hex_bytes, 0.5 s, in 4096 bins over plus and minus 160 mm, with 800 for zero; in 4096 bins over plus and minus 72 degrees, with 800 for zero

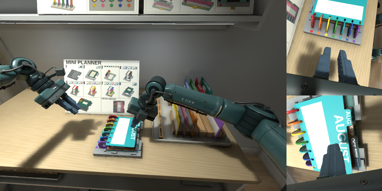R -42 405 362, -41 91 2, 91 41 -5, 0. L -271 329 372, 59 81 -2, -4 1 -100, 15. Base. Head -6 35. Camera 490, 0 57 82, 100 0 0

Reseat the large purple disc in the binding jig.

800800800800800800FF38EC964A227F87FF80DDD8800800800800800
